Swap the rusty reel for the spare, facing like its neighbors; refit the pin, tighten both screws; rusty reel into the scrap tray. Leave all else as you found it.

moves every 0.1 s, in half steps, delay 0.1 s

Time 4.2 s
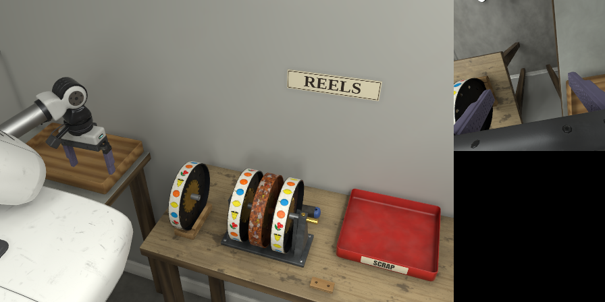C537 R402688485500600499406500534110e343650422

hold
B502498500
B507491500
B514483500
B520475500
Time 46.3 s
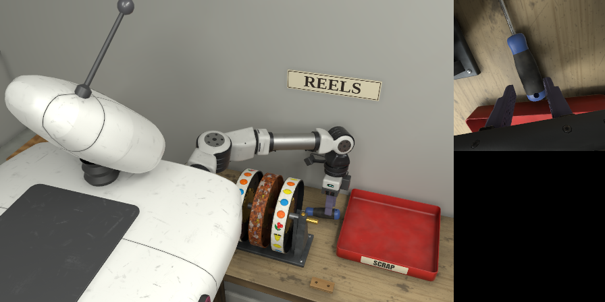C537 R568742495491598484553518583042e487674482

R493482493497606500500
R487478477494608500500
R480466461492606500500
R474452445489602500500
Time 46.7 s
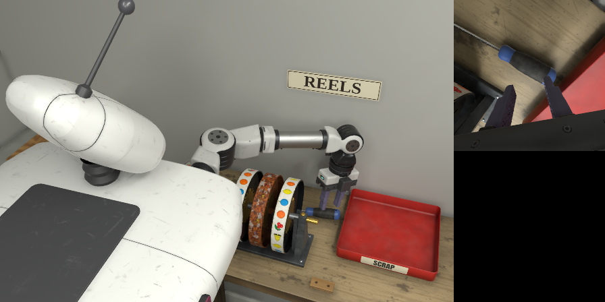C537 R566737490482598492596520520042e488671482

R470442432487600501500e474476505
R466434422484602501500
R464430416483602499492e473460500
R464434422483598499500e475460499
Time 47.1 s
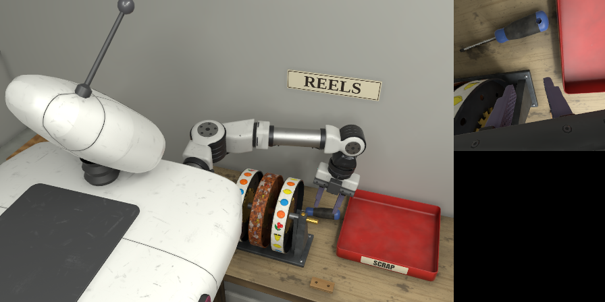C537 R559723474478597497583517447042e482664482

R466444431483596499500e479456495
R471458445482598498500e479460495
R476470459483600496500
R480490475486602494500
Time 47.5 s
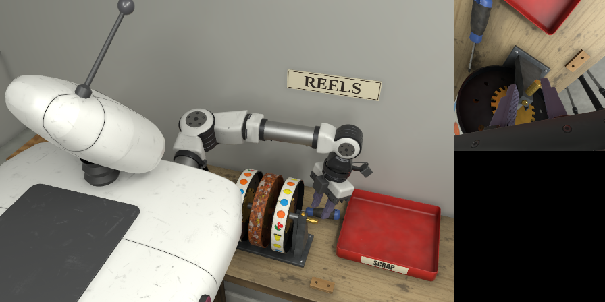C537 R552714462479598502526507404034e477657482

R482512489486602491500
R486534499490582493500
R487548501496556496500
R493548501497528497500
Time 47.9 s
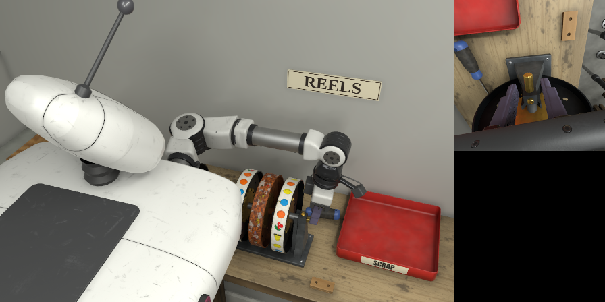C537 R549720461487599505466501406034e471664485

R494540503497510500466
R497522503
R499508501
hold
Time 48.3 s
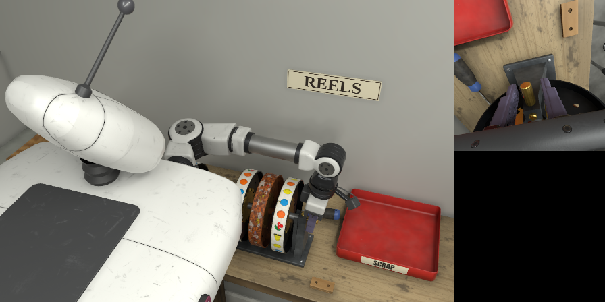C537 R548725461487599505462499408033e470667485

hold
hold
hold
hold
hold
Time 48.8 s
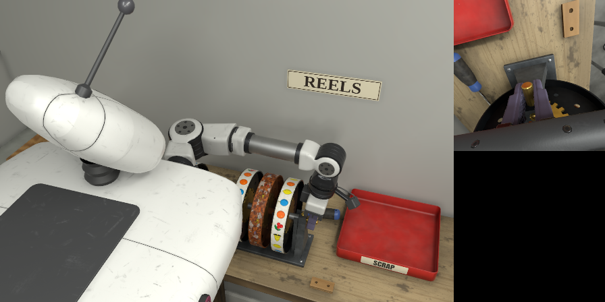C537 R548725461487599505462500407013e470667485

hold
R513500491
R527500486
R545500478
R565500470500500497500
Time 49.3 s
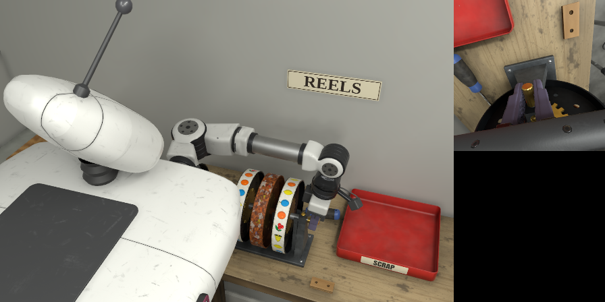C537 R552725460486599505462499407013e475666484

R578500466
R579500465
R582500462
R582500462
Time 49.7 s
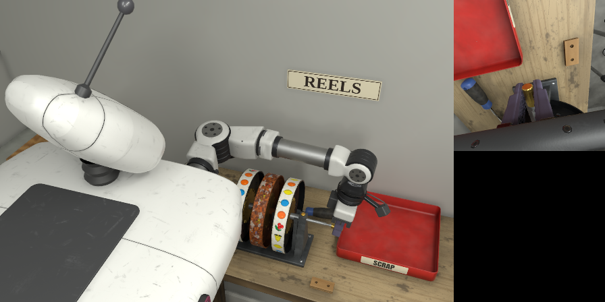C537 R568725453486599505462500408013e492666480

R576500465
R568500470
R556500475
R543500479
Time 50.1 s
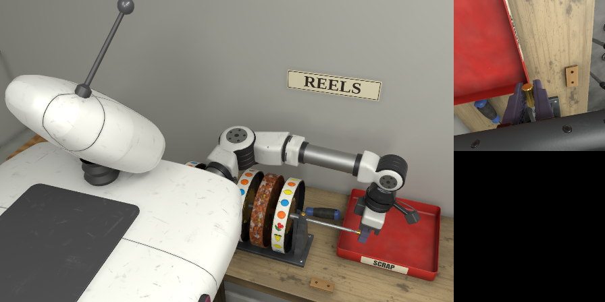C537 R582725448486599506462500408013e505667473

R526500487
hold
hold
R500500500500500500500
hold
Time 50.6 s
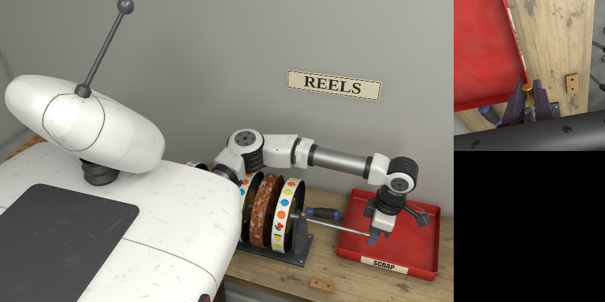C537 R585725446486599506462500408013e508667471

hold
hold
R500500500500500500521
hold
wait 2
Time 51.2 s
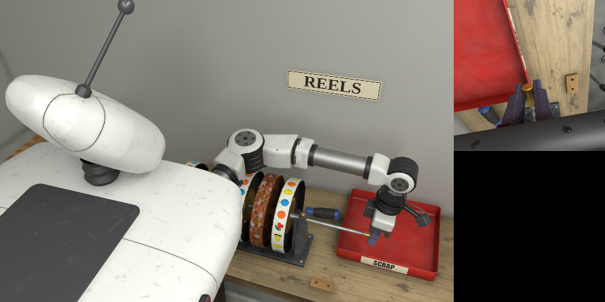C537 R585725446486599506462500408013e508667471

hold
hold
R501498499
R504480496499498499500
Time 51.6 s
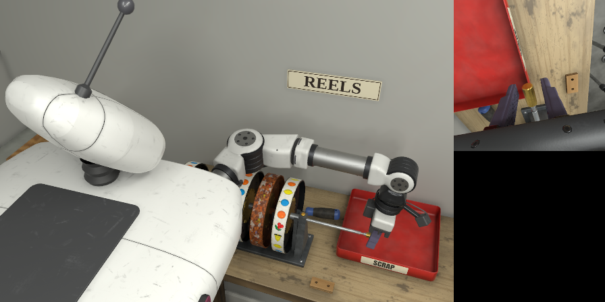C537 R585725446486599506462500408034e508667471

R507458496499498499513
R497446500500494497500
R484448506503486497500
R465454516503474497500
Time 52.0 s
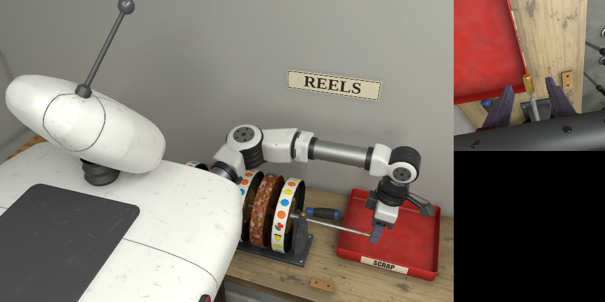C537 R584715446488599505467501406047e506662471

R448458523502464496500
R431454531503452494500
R418446538506442495500
R408440542506436495500
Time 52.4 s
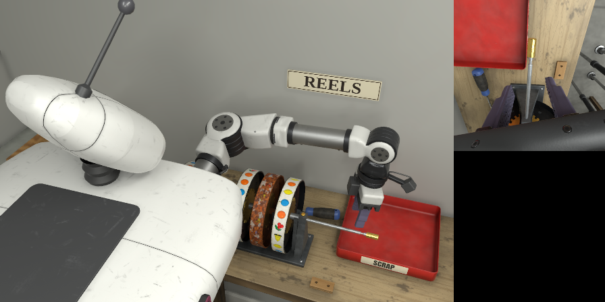C537 R570705453490599505501505400047e491655477

R401438543505432493500
R396442544505430493500
R396446544503428494500
R393456544502428493500
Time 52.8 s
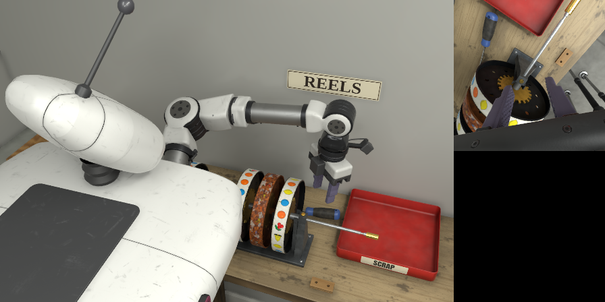C537 R548692462493600504551507414047e466645479

R392468542499430493500e372484490
R399482538499436493500
R414490533497444494500
R431494525496456496500
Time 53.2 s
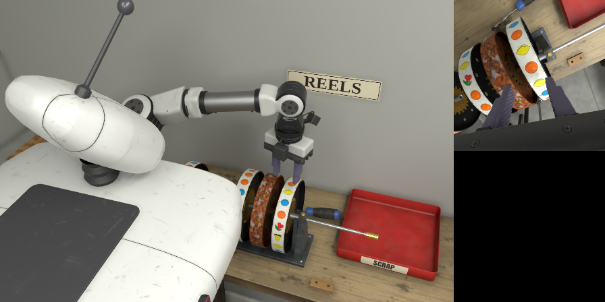C537 R527687470498600501585502447047e440643476

R448496521497466497500
R470500511499480499500
R488500505
hold
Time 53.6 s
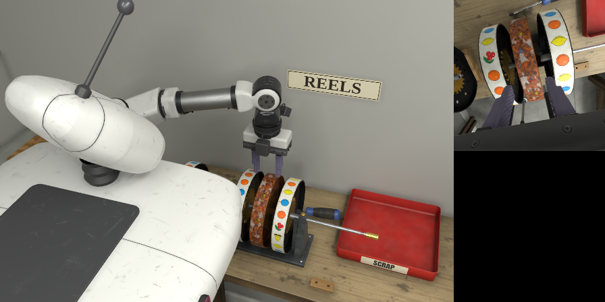C537 R520687473500600500593500462047e431643474

R500500500500500500500
hold
R501516499
R503536500
R503548500
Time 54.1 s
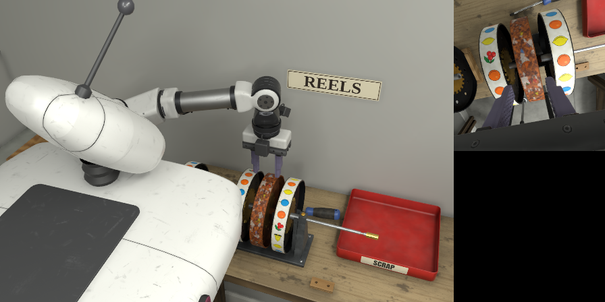C537 R520689473500600500593500462047e431644474

R501550501
R500542500
R500532500
R501520499
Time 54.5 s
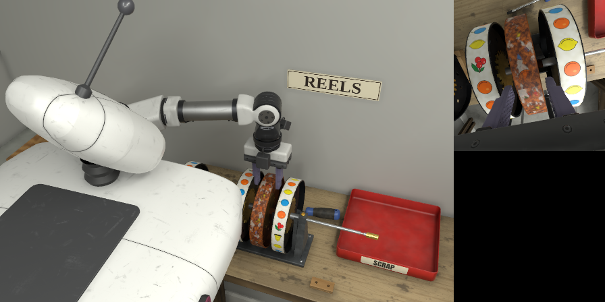C537 R520700473500600500593500462047e430647476

hold
hold
R499498501500500500460
R499500501500500500460
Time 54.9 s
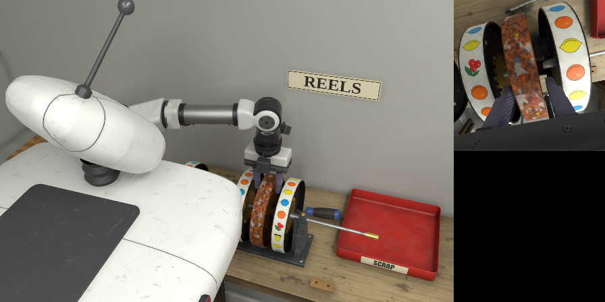C537 R520701473500600500593500462047e431648476

R500500500500500500460
hold
hold
R500500500500500500462
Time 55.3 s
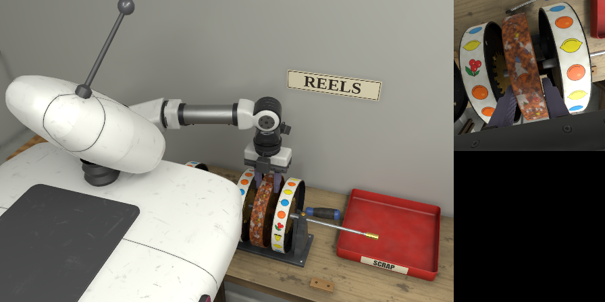C537 R520701473500600500593500462035e431648476

hold
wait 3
R500480500
R500456500
R500432500e506478492
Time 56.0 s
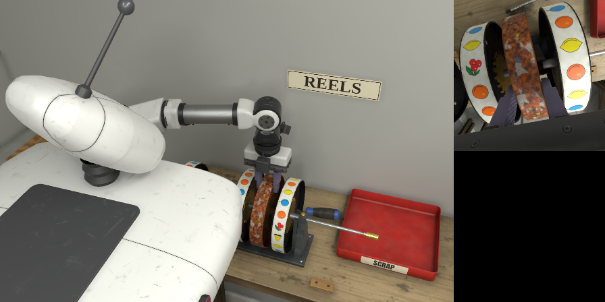C537 R520698473500600500593500462035e431646475

R500416500
R500400500
R500390500501500499500
R496388501510500493500
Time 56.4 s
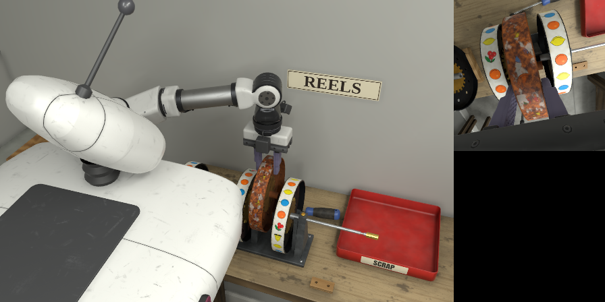C537 R520679473500600499593500462035e433638472

R490390504519500488500
R488394505523500484500e485482484
R491404505526502484500e493498498
R501424504526508487500e499494496
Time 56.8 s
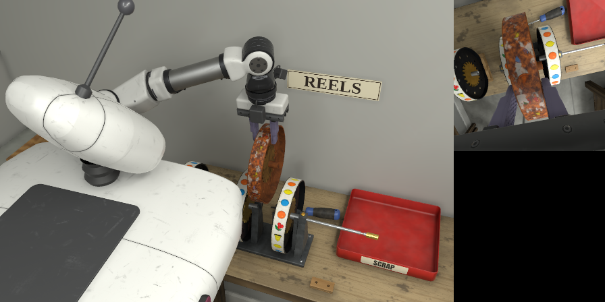C537 R518656474509599514592497462035e430633468

R511442503529516490500
R524464502530526494500
R537486502533532500500
R555508501537538507500
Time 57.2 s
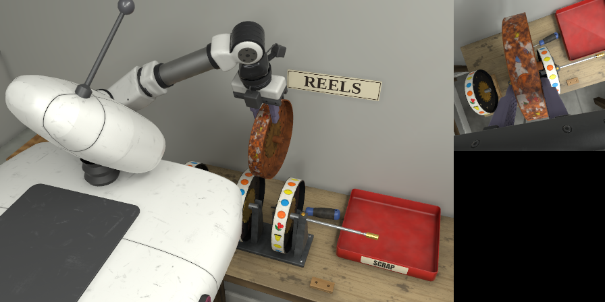C537 R522645474519593533585501448035e432631467

R569522499541544512500e543500515
R585534498545544516500e572512528
R598542497545536519500e596516534
R608550493543526517500e614510523
